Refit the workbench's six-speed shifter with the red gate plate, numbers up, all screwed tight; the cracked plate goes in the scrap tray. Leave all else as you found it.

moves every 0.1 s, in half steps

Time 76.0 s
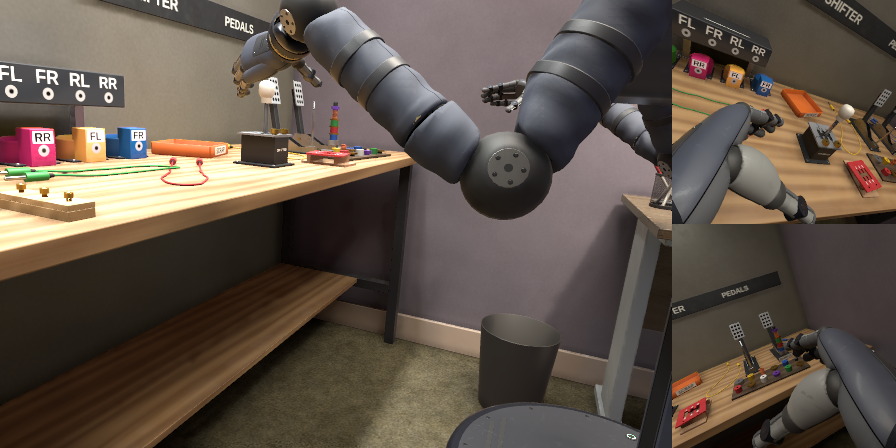C513 R604488580409540485468462587096t515488623i521606624m504606625r487607622l472604602e678514500 L475490461524544587596503473096t515512623i521394624m504394625r487393622l472396602e545516381

hold
Lm500502500
Li498500500m500519499r500511501l500502501
Li496500500m500544485r500542494l502524507
Li495500500m502556462r502564467l506554496
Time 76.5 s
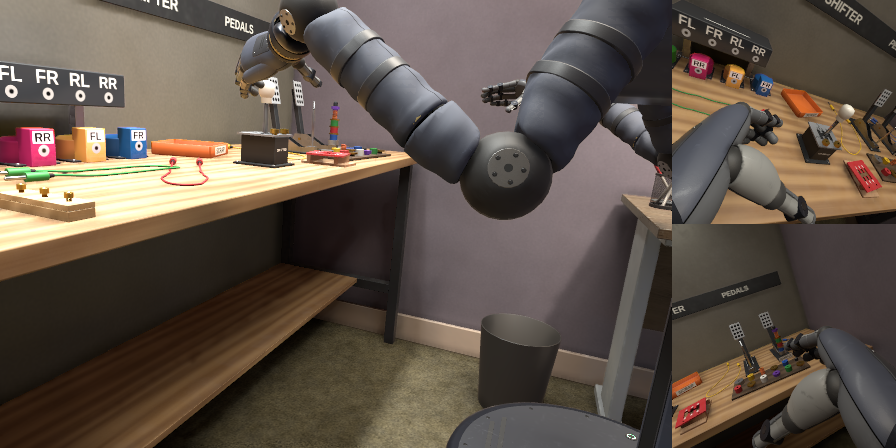C513 R604488580409540484468462587096t515488623i521606624m504606625r487607622l472604602e678514500 L475490461523544587596503473086t515512623i518395624m504426618r487421621l473409608e545516381

Lm502543456r503553448l507562468
Li498500500m502519467r502525453l504539454
Lr501504475l501512464
Lm500501494l500500483
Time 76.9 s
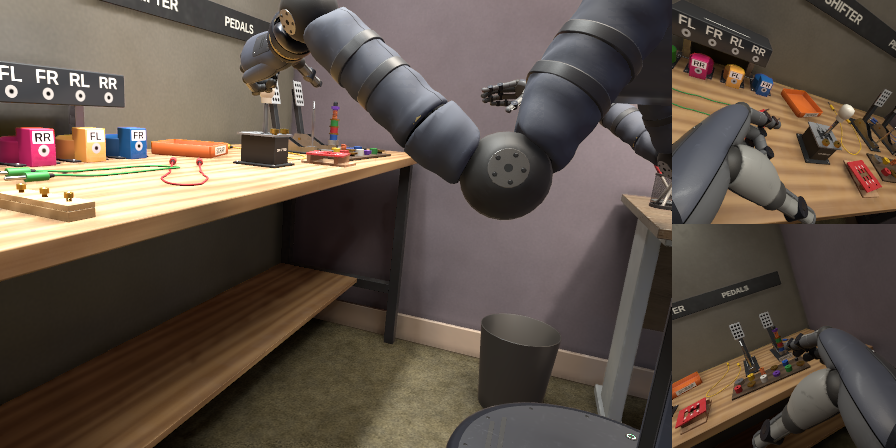C513 R604488580409540484468462587096t515488623i521606624m504606625r487607622l472604602e678514500 L475490461523544587596503473071t515512623i516395624m506456578r490460568l478461564e545516381

Lm500500496r500499497
Rm500498500 Lr500500498l501500496
Ri498500500m500481499r500489501l500498501
Ri496500500m500456485r500458494l502476507
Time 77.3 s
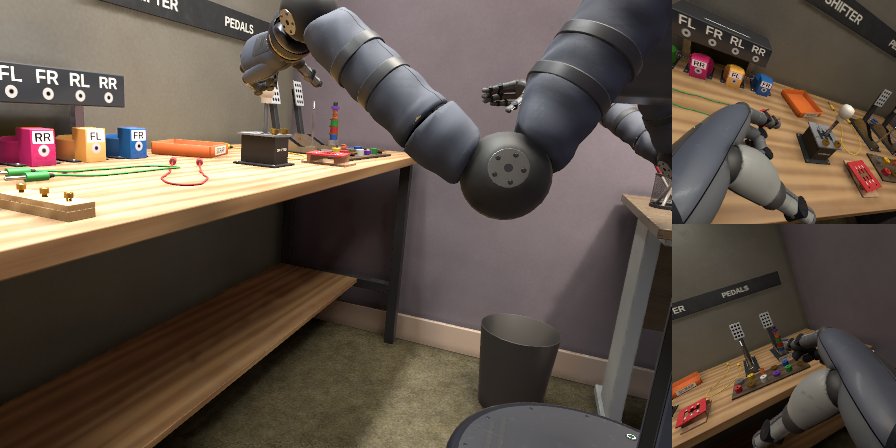C513 R604488580409540484468462587096t515488623i520606624m504595625r487600622l472603603e678514500 L475490461523544587596503473072t515512623i516395624m506456575r490460566l479461559e545516381

Ri495500500m502444462r502436467l506446496
Rm502457456r503448447l507438468
Ri498500500m502481467r502476454l504461454
Rr501496475l502487462
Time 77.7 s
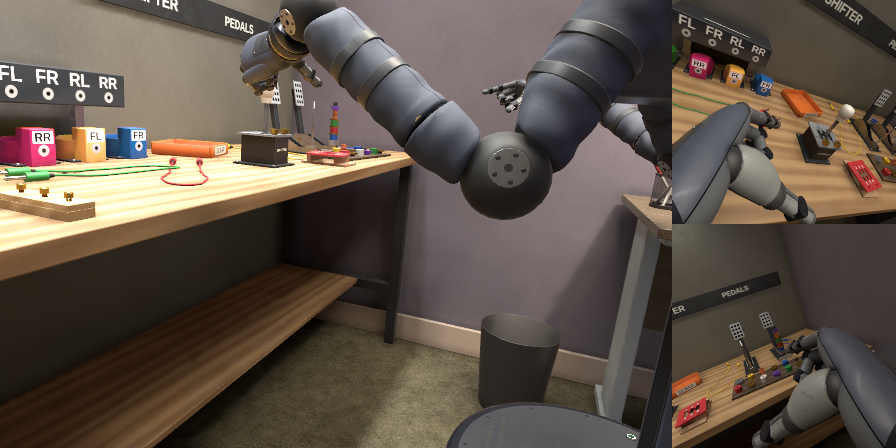C513 R604488580409540484468462587071t515488623i516604624m506544580r490540571l478538570e678514500 L475490461523544587596503473072t515512623i516395624m506456575r490460566l479461559e545516381

Rm500499493l500501484
Rt500501500i499499500m500500496r500500496l501500495 Lt500499500i500501500
R488500491501496498500t500509501i499491501l501500497 L503498486498498499500t500491501i499509501
R471502476499490497500t500512501i500489501 L509494465496498500500t500489501i499511501
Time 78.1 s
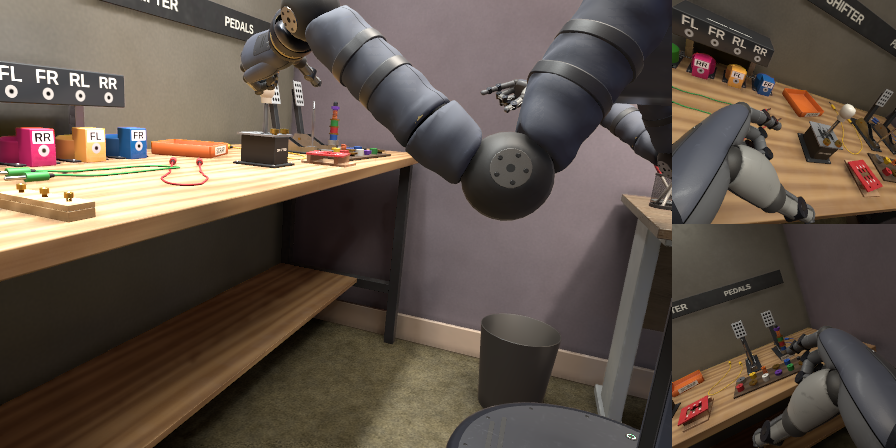C513 R602488579410540482466462586064t515493624i515599625m506544575r490540566l479539560e678514500 L475490459523545586596502473064t515507624i515400625m506456575r490460566l479461559e545516380

R449502459498486495500t500515501i500485501l500500499 L515488437491496501500t500485501i500516501
R431502446498480493500t500513500i500487500 L519484417489494502500t500487500i500514500
R422502440499478491500t500513500i500487500 L522482408487492501500t500487500i500513500
R422504440497476490500t500514500i500488500 L523482406487492501500t500497500i500502500
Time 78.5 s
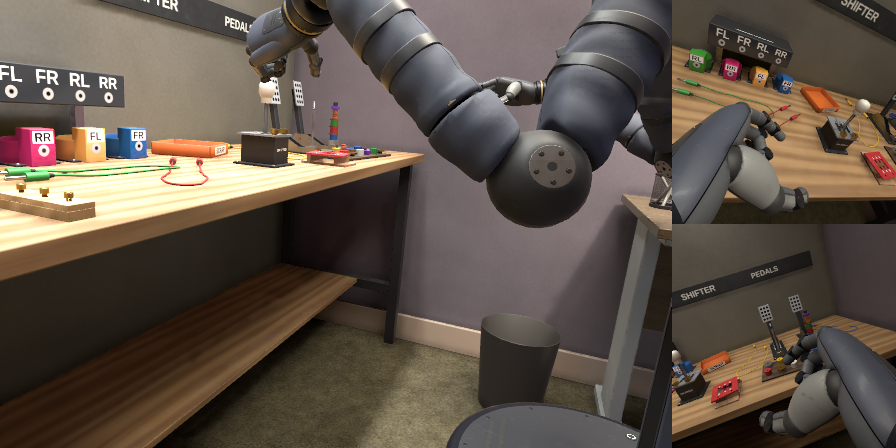C513 R587489566416545469451466580039t515509624i515583625m506544575r490540566l479539560e678514502 L480487441517553583598501479039t515491624i515417625m506456575r490460566l479461559e548515367

R422504440497476490500t500513500i500488500 L523482406487494501500t500485499i501514499m500500498r500499499l500500499
R420502439499476491500t500511500i500488500 L524482409487494501500t500496500i500504500m500500499r500499500l500500501
R420502439498476493500t500509500i500495500 L519484422489494500500t500496500e520488454
R420504439497478490500t500501500i500495500 L514488441491496501500t500491499i500508499r500500499l501500500
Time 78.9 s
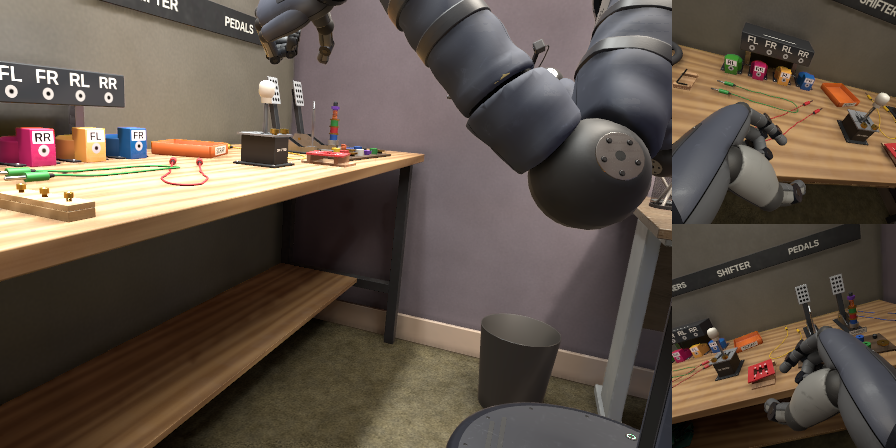C513 R570490551427550453435470570020t515522624i515572625m506544575r490540566l479539560e676513512 L485484422513560579599500484031t515485624i515422625m506456574r490459566l478461560e553512354

R420504439497478490500t500502500 L509494465t499500500i500498500m500500501r500501500
R420502439498476493500t500502499i500495499m500500499 L503498486t500501500
R420502439498476493500t501514497i502486497m500500497r500500498l500500498 Lr500500501
R420504439499478491500t500504499i500496499m500500499r501500500l501500500e436506561
